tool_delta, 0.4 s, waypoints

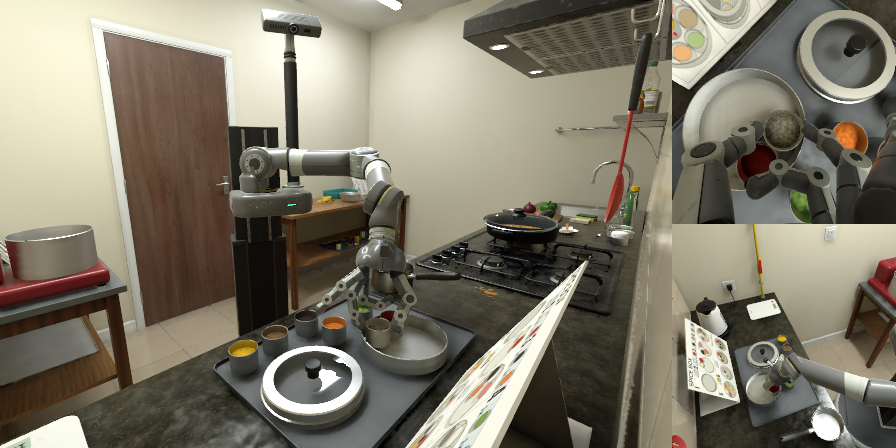R 91 359 638, -9 87 -49, -99 -3 13, 50, tips 0 -39 176, 30 126 155, 0 35 179, -30 -25 119. Camera 419, 0 22 98, 100 0 0

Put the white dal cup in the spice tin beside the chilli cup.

R500500500500500500526t500488500m500513500r500500500
